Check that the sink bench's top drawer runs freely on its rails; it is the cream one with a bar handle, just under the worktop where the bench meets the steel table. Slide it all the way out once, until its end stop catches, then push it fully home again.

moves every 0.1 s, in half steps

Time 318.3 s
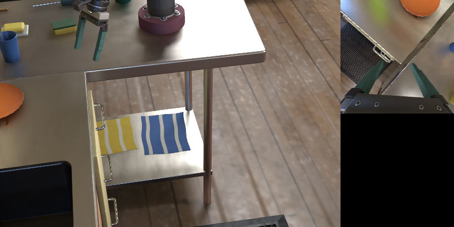C537 R427729628471593478429494570080

R500500500500500500460
R504500494500496502460
R512500488502488506460
R524502482504480508460
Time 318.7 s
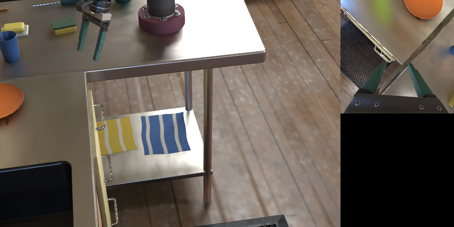C537 R429729626469592477425491566055

R534506478504472510460
R544518476504468512468
R552532478506466510500
R548546482508466508500
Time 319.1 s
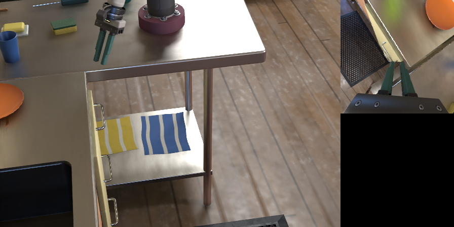C537 R439735621467591474413482545016

R536560484510466508500
R522568482510466508500
R508570480508466506500
R500564482508466506500
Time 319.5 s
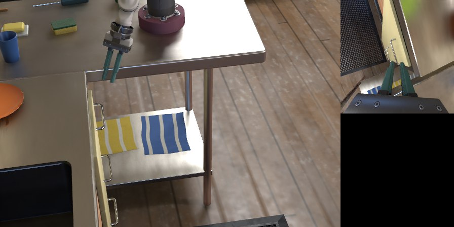C537 R443750617469591473406474520016

R494556482508466506500
R492546482506464506500
R492538484504464506500
R494530488504470506500
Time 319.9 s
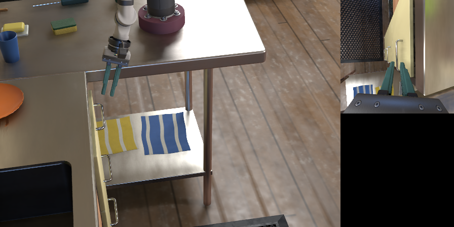C537 R441760614472591470405469494016

R494520490502476504500
R496510494500484502500
R498504498
hold
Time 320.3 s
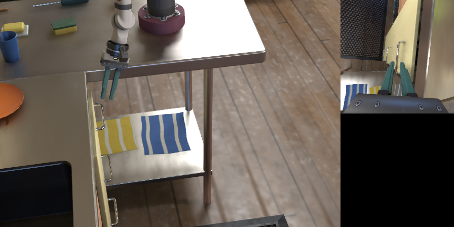C537 R441762613474591468407468485016

hold
hold
R500502498
R496516492
R490532488
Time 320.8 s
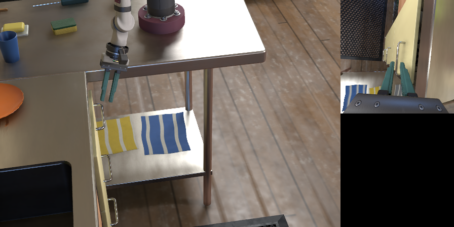C537 R440765612474591468407468485016

R486546484
R486554480
R486550482
R488540486
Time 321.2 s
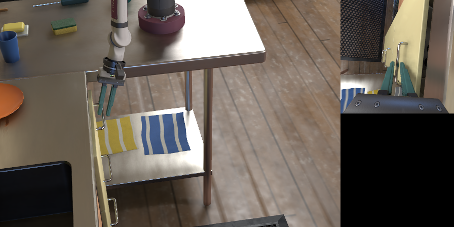C537 R437775608474591468407468485016

R492526490
R496516492500500500484
R496510496
R498506498
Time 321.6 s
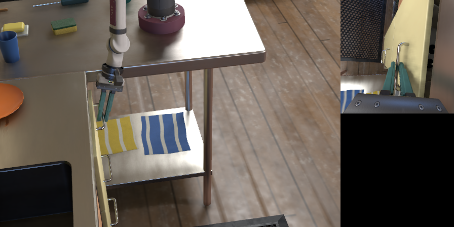C537 R436779606474591468407468485009

hold
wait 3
R514502502
R530502504
R550502508
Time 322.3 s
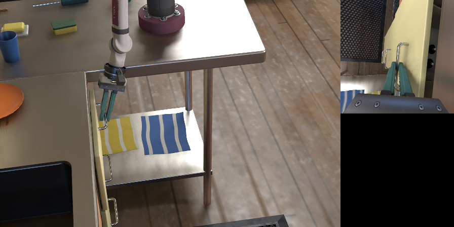C537 R438779607473591468407467485009

R570502510
R588502512
R600502514
R606502516
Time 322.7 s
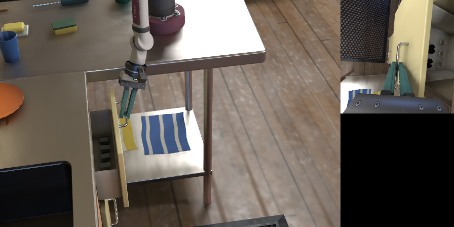C537 R453779609473591468407467486009

R606502516
R606502516502498496500
R606502516
R608502516500498494500
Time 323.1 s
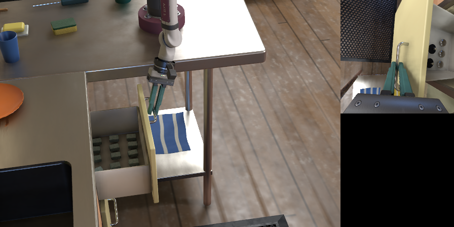C537 R479779613474591468406468486009

R608502516
R608502516
R606502516
R596502514502498496500
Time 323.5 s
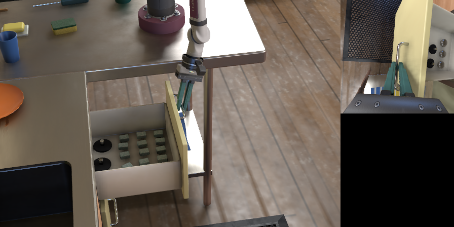C537 R501779617475591468406469486009

R584502512
R568502510
R552502506
R538502504
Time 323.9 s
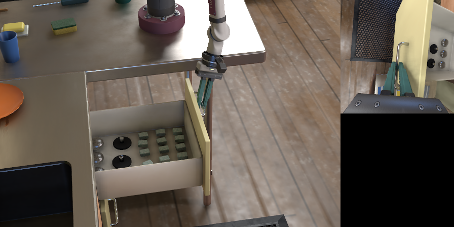C537 R515779619476592469406470485009

R526502502
R522502502
R520502502
R514502500
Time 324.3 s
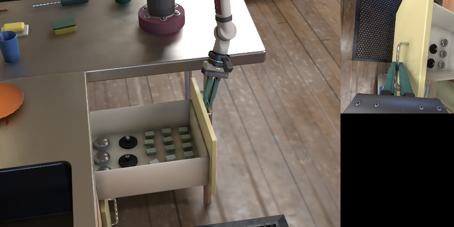C537 R520779620476592469406470485009

hold
hold
R500502498
R482502496
R454502490
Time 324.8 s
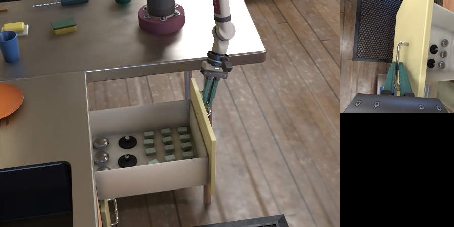C537 R519779620477592468406471485009

R432502488
R412502484
R398502482500502502500
R392502480
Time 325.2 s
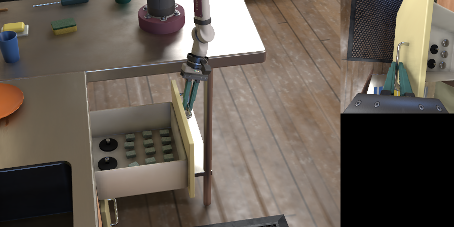C537 R501779617477592469405471485009

R390502480498500504500
R390502482
R390502482500500504500
R390502482
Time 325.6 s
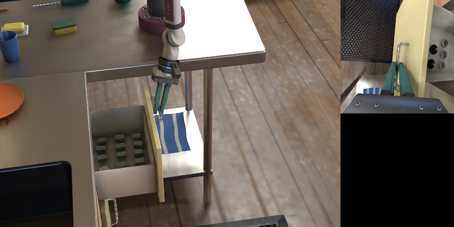C537 R477779613476592468406470485009

R392500482500500504500
R392500482
R394500482
R404500484498500504500
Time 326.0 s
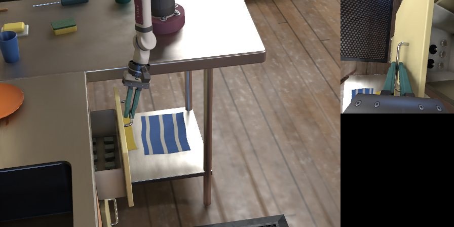C537 R454779609475592468406469485009

R416500486
R432500490
R448500492
R466500494
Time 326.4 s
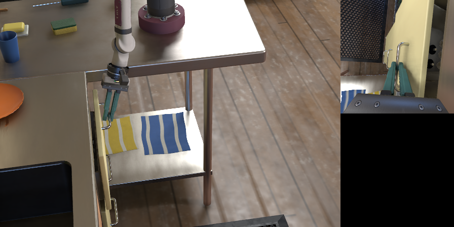C537 R439779607474591468407468485009

R480500496
R486500498
R486500498
R490500498
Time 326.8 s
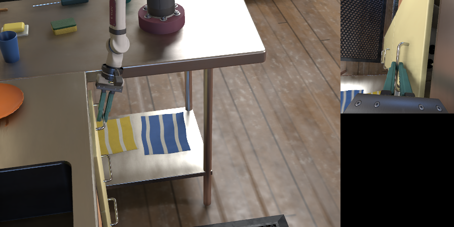C537 R435779606474591468407468485009

hold
hold
R496500500500502502510
R498500500500502502508
R500500500500500500500
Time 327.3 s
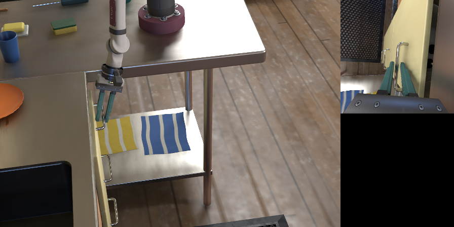C537 R435779606473591468407467486018

R500498500
R504492504
R508480508
R512464512
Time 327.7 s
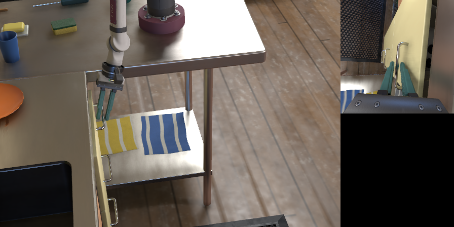C537 R436777607473591467407467485017

R518450518
R528442524
R536438526502500500540
R542444524502500500540
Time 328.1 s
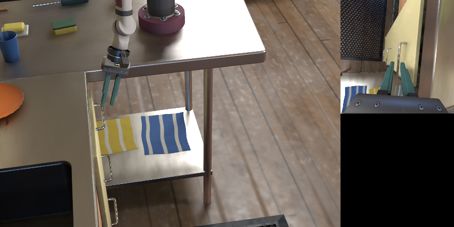C537 R442764612473591468407467485017

R546456522502500500540
R538470518500500500540
R528480512500500498540
R516490506502500498532
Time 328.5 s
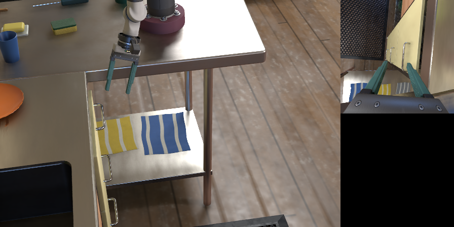C537 R450757616473591467407467485062

hold
hold
hold
hold
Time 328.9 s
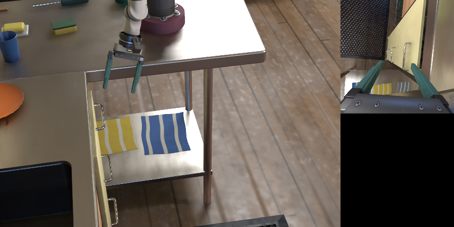C537 R451756616474591468407468485080

hold
hold
hold
hold
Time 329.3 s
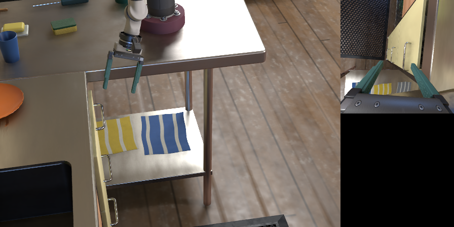C537 R451756616474591468407468485080

hold
hold
hold
hold
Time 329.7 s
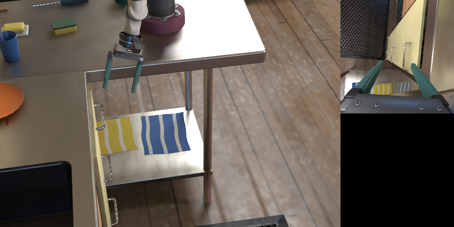C537 R451756616474591468407468485080

done
